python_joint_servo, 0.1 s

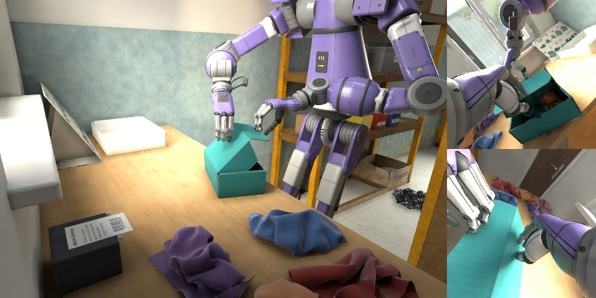R joints 63 32 -77 93 60 -47 -2, 448 -6 896, -1 0 -100, 49 87 -1, 17, tips 15 31 124, 21 63 125, 4 63 125, -12 64 122. L joints 15 39 -64 128 -36 -57 68, 330 29 913, 45 -15 -88, -83 29 -47, 20, tips 15 -29 124, 21 -64 125, 4 -64 125, -12 -65 121. Torso joints 528. Base. Camera 932 722 1155, -51 -79 -33, -84 54 2
right.servo_j([1.098, 0.559, -1.341, 1.621, 1.046, -0.825, -0.037])
right.gripper.move(0.017)
right.move_thumb(0.015, 0.031, 0.124)
right.move_index(0.021, 0.063, 0.125)
right.move_middle(0.004, 0.063, 0.125)
right.move_ring(-0.012, 0.064, 0.122)
left.servo_j([0.270, 0.686, -1.115, 2.233, -0.633, -0.997, 1.179])
left.gripper.move(0.020)
left.move_thumb(0.015, -0.029, 0.124)
left.move_index(0.021, -0.064, 0.125)
left.move_middle(0.004, -0.064, 0.125)
left.move_ring(-0.012, -0.065, 0.121)
torso.move(0.528)
base.move(0.000, 0.000, 0.000)

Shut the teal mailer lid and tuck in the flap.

right.servo_j([1.097, 0.558, -1.341, 1.622, 1.042, -0.825, -0.034])
right.gripper.move(0.018)
right.move_thumb(0.015, 0.030, 0.124)
left.servo_j([0.242, 0.685, -1.113, 2.185, -0.728, -0.940, 1.249])
left.gripper.move(0.019)
left.move_thumb(0.015, -0.030, 0.124)
left.move_middle(0.004, -0.063, 0.125)
